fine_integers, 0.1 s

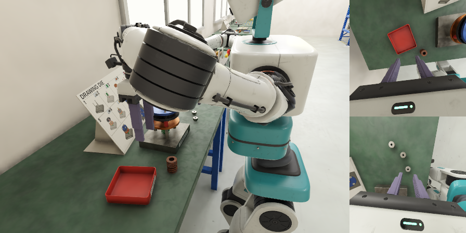R 320 -245 954, 0 0 -100, -99 17 0, 38. L 365 240 1066, 0 0 -100, -6 -100 0, 54. Base. Camera 112 724 1394, 28 -84 -47, -96 -29 -5
31980,-24483,95380,20276,-23995,-15,3773,36485,23951,106595,31387,-985,-27,5423,0,0,0

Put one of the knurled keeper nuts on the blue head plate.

31803,-24841,91180,20795,-23547,-15,3773,36516,23954,106611,31395,-987,-25,5423,0,-5,-1
